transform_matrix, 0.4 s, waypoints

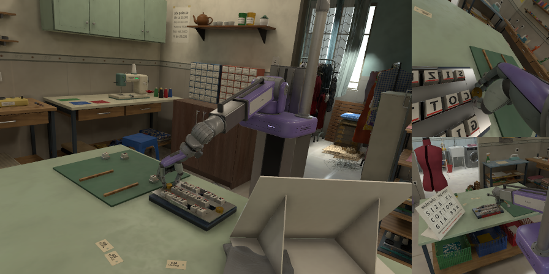R 744 79 47, 0 0 -100, 78 -63 0, 19, tips 14 30 122, 24 65 123, 6 64 122, -8 28 65, -17 31 57. Base. Camera 1354 862 518, -68 -68 -27, -72 69 8
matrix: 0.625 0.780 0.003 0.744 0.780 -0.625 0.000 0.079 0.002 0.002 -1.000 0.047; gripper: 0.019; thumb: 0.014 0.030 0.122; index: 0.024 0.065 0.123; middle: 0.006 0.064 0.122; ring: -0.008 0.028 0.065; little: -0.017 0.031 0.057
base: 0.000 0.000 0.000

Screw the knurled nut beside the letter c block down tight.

matrix: 0.157 0.988 -0.001 0.744 0.988 -0.157 -0.003 0.079 -0.003 -0.001 -1.000 0.047; gripper: 0.022; thumb: 0.014 0.029 0.121; index: 0.024 0.067 0.123; middle: 0.006 0.065 0.122; ring: -0.008 0.028 0.066; little: -0.016 0.031 0.058
